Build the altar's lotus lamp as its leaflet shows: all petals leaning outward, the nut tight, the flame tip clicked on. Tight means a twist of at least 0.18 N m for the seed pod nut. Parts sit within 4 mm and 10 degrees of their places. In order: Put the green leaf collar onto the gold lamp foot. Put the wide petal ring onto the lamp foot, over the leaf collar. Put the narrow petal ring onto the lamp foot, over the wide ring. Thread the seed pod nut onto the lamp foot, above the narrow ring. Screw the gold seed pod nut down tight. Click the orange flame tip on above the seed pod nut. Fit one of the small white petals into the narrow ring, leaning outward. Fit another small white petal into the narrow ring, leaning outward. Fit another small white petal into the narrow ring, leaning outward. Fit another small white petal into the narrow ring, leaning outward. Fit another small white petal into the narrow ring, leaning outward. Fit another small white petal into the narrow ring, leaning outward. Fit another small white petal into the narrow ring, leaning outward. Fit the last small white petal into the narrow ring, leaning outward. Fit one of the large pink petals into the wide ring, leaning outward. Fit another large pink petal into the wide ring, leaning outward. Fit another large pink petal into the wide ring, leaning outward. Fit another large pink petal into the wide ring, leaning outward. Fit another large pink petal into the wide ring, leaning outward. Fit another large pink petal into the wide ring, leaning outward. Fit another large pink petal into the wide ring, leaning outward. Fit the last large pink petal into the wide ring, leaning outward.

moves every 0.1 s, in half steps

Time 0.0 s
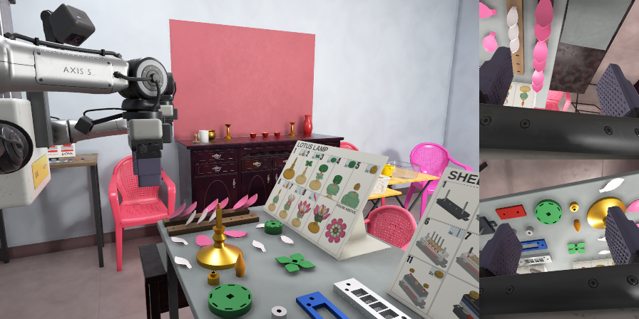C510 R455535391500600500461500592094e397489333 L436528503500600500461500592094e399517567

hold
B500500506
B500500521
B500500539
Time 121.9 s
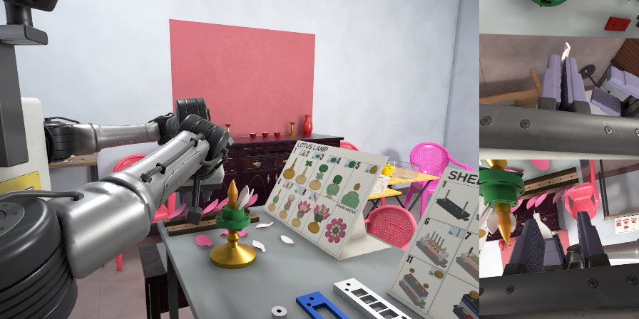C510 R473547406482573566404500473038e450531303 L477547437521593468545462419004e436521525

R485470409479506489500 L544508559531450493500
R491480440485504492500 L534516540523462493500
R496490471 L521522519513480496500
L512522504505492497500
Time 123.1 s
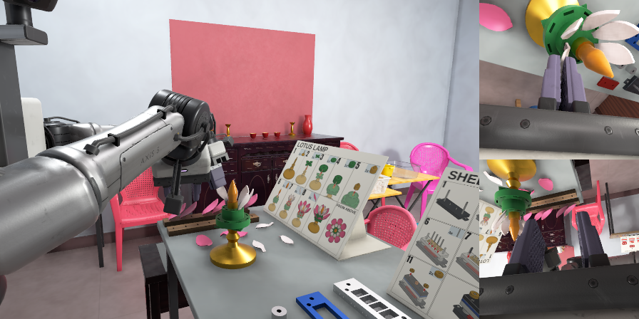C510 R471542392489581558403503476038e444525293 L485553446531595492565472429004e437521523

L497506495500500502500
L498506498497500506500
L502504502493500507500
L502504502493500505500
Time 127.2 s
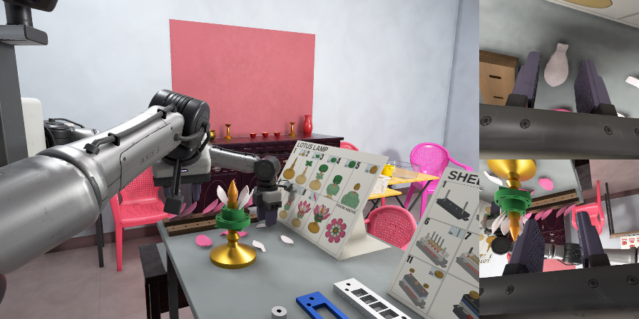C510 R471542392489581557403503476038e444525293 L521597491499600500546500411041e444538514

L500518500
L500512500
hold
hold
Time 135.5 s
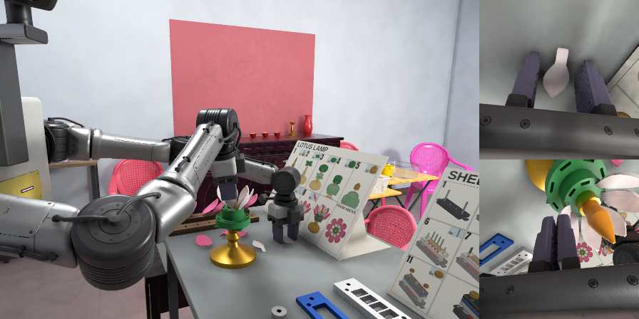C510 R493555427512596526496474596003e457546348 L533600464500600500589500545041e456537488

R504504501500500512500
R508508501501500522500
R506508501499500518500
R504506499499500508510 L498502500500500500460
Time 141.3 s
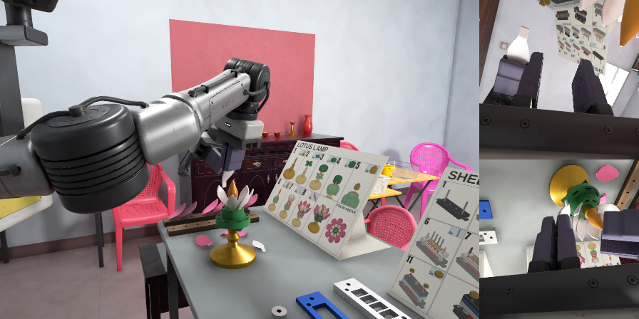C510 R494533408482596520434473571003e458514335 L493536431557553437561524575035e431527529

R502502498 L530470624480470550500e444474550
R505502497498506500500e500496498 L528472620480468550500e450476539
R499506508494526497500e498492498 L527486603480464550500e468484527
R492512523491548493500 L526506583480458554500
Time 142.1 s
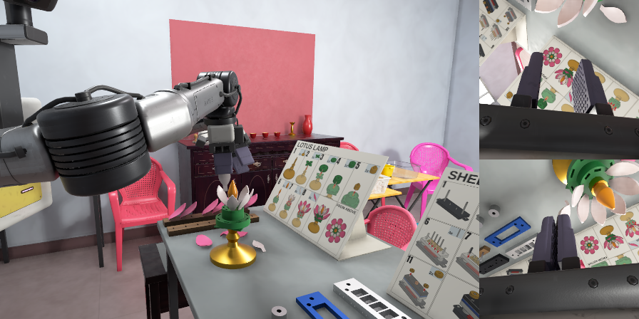C510 R489538420508599514502486599003e458510338 L504546458539577449465563569035e424524536

R474530549505592482500e500486528 L516586488485434560500e534508473
R477536543509590481500 L516584490489432557500e535506469
R484540538511578483500 L518582491492430555500e535510467
R489544533510562487500 L518584491492426553500
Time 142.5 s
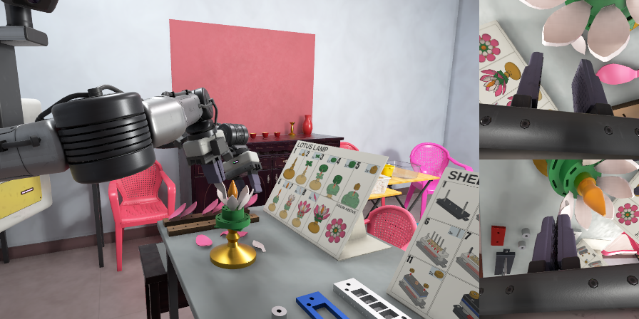C510 R485546429528596508557477579003e458509344 L507564456527588460414541531035e432526529

R497540522507536493500 L518582491495424550500
R502532510503514496500 L516584490499424548500
R504516503 L516580490501426545500
R502504500 L516576490503432537500e535518455
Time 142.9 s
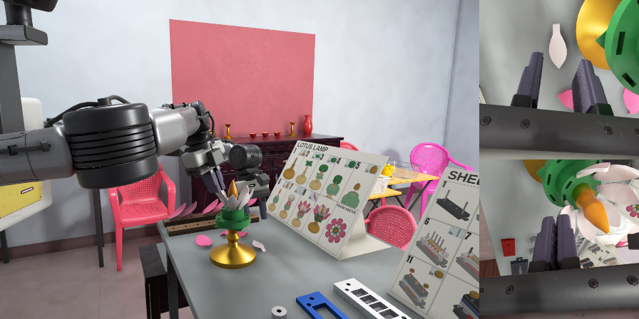C510 R485552431531595507564474572004e458512348 L511582454514595471403507477035e440531520

L511560492502452525500
L507542493502474512500
L502522498501490504500
R500500500 L500512500502496500500
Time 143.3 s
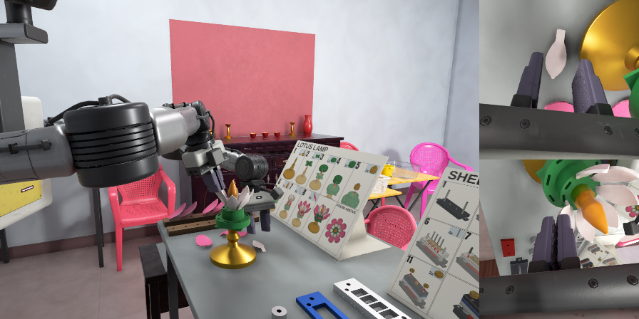C510 R485552432531595507564474572004e459512348 L512588453510596473408499460035e444533515

hold
L500510498
hold
R498504500
R496508499
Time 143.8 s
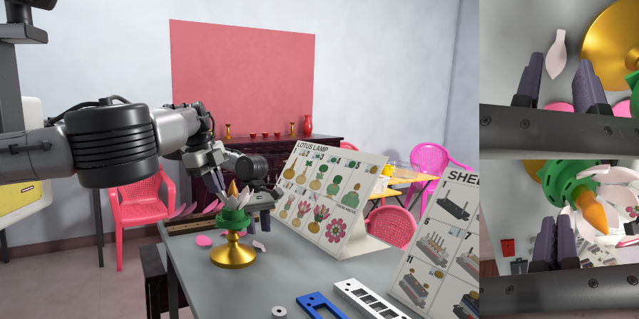C510 R485552432531595507564474572003e459512348 L512588453510596473409498460035e444534515

R498510500
R500508498
R498506500
R496504501
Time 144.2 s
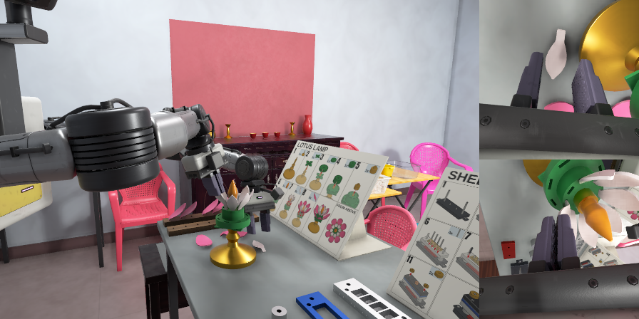C510 R485554432531595507564474572003e459513348 L512589453510596473409498460035e444534515

R498504500503500505500
R501506496507500507500
R501506496507500507500
hold
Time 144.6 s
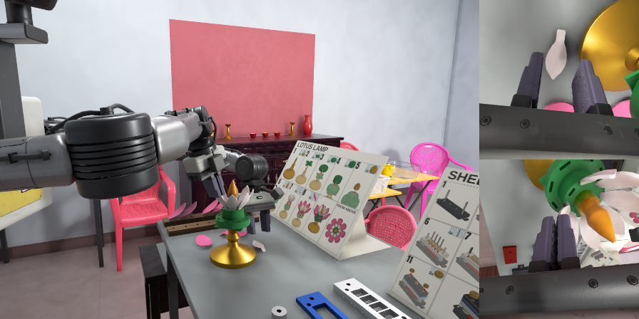C510 R485555432528596511565473571003e459515346 L512589453510596473409498460035e443534515

R498500500
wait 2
R503504496509498507500
R505508493514498514500
R505510493512500514500
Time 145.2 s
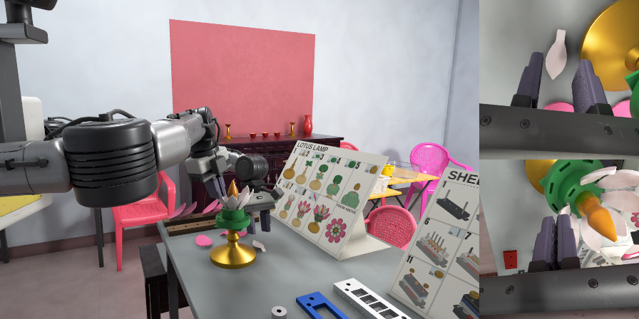C510 R486555431522596516566473570004e459517344 L512589453510596473409498460035e443534515

R503508494507500507510
R500504498504500503509
R500502498
R500500498
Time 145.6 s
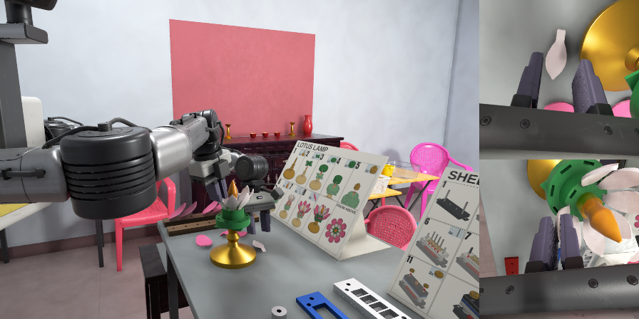C510 R486556431519596519567473569012e459519342 L512589453510596473409498460035e444534515

R498498498 L498506500
R497488495 L495488505
R495474493 L490462513
R493448493 L483422522
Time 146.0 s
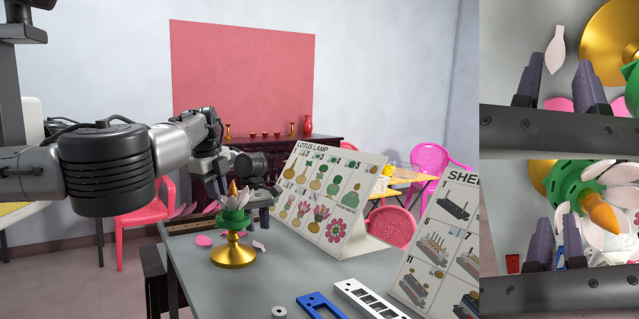C510 R486554430519596519567473569013e459518342 L511585454510596474409499459035e443532517

R493428495 L477392533502500498500e476444537
R496428497e495456503 L475378535504500499500
R498444500e495462503 L471378528504500499500
R498468500 L467384503503500496500
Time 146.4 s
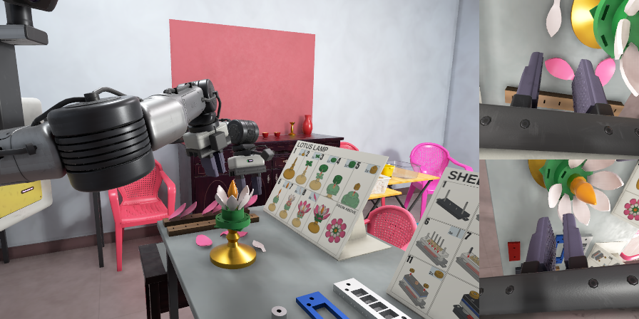C510 R485539429519596519567473569013e458510342 L506560461512596477409501459035e437519524

L462396482503500496500
L468420473502500498500
L478446474502500498500
L488474484
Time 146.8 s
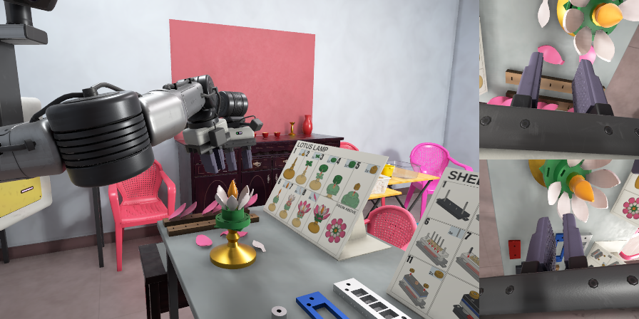C510 R484538429519596519567473569013e458509342 L499543456515597478409504459035e436512524

hold
hold
L500500500
B500500501
B500500511
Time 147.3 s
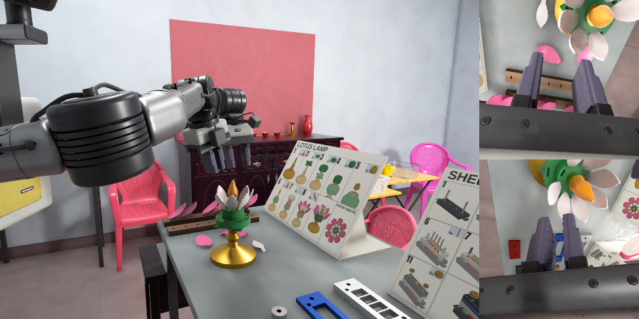C510 R484538429519596519567473569013e458509342 L498542456514597478409504459035e436511524

B500500528
B500500545
L499500504 B500500554
B500501554
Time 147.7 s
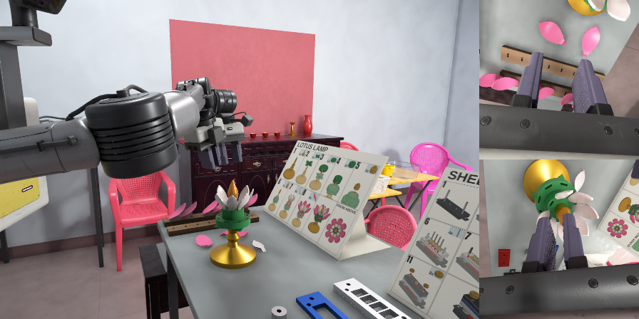C510 R480538444517596521559473576013e465509355 L491542472517597480415504448035e421511532

R500500498 B500501544
B500500528
hold
hold
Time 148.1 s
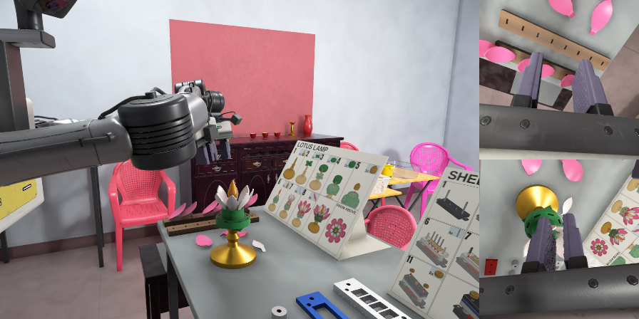C510 R476538456515596523551473582013e469509365 L484542485519597482420504440035e409511538

hold
hold
hold
R518504491505504505540
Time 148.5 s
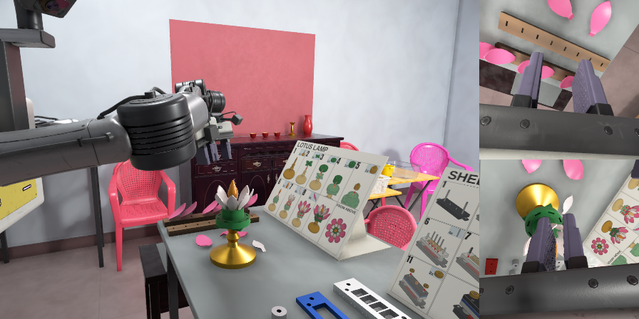C510 R476538455515596523552473581013e469509364 L484542484519597482420504441035e409511538

R540508478514510512540
R568514462523516522540
R588518451530520531540
R600520442531522535540
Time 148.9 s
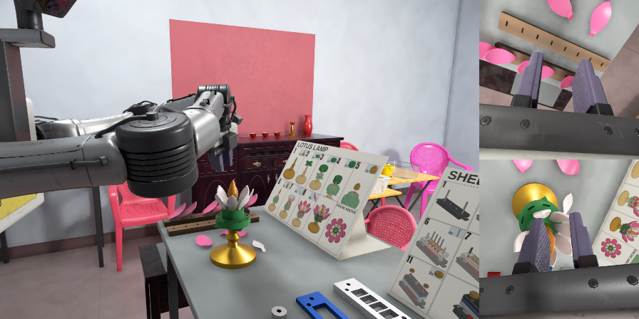C510 R490541448503593537565470570029e471518354 L485542484519597482420504441035e409511538

R602518443531522537540
R602518443531522539536
R602520443528522541500
R595518446524518540500
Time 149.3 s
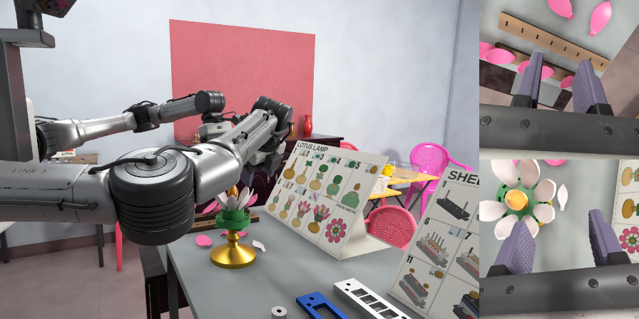C510 R512545435485581557583479552065e471529346 L484542484519597482420504441035e409511538

R588514451521516537500
R575520461517514535500
R558534474514510530500
R533552493511506522500
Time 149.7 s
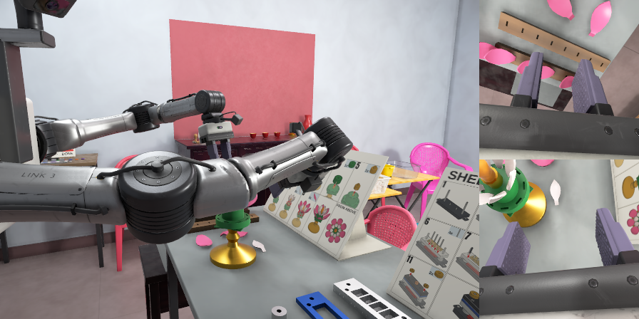C510 R529550426471566570591496541074e471531355 L485542484519597482420504441035e409511538

R499578518506504513500
R472600538e492562497
R459608546e490570488
R458606548e486568500
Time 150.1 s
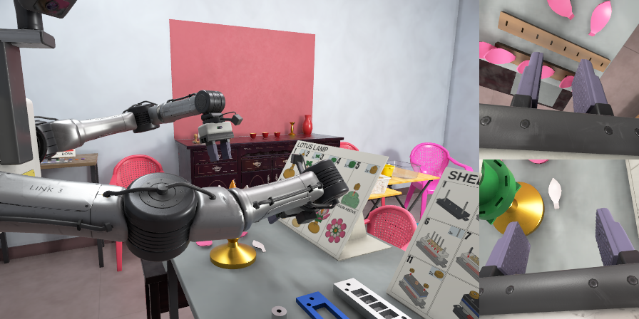C510 R525570432469562572592500540074e469542358 L484542484518597482420504441035e409511538

R460602549e482562511
R465590545500500500500e483550518
R475564535
R485534522
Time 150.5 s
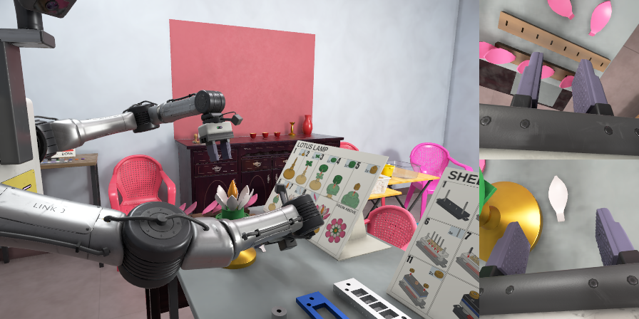C510 R517589442468562572592500540074e466553361 L484542484518597482420504441035e409511538

R497512508
R500502502
R500500500
hold
